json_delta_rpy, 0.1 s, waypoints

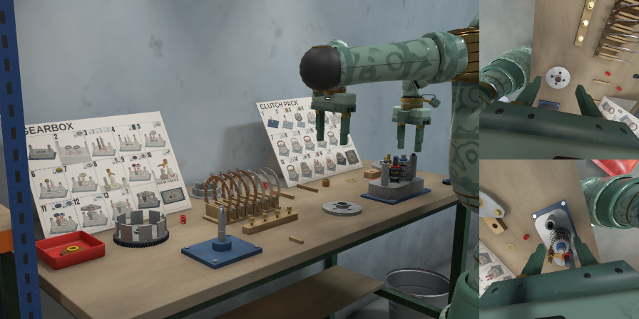R 365 -100 148, -1 1 -100, -98 17 1, 55. L 377 269 217, 1 0 -100, 100 -2 1, 67. Base. Camera -477 1364 466, 72 -65 -22, -67 -74 0

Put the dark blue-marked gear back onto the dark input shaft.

{"right": {"position": {"x": -16.5, "y": -92.9, "z": 10.0}, "rotation": {"roll": -0.5, "pitch": 0.0, "yaw": -1.1}, "grip": 0.52}, "left": {"position": {"x": 0.0, "y": -0.2, "z": 0.7}, "rotation": {"roll": 0.1, "pitch": 0.0, "yaw": 0.0}}, "base": {"forward": 0.2, "left": -0.4, "turn_left": 0.0}}
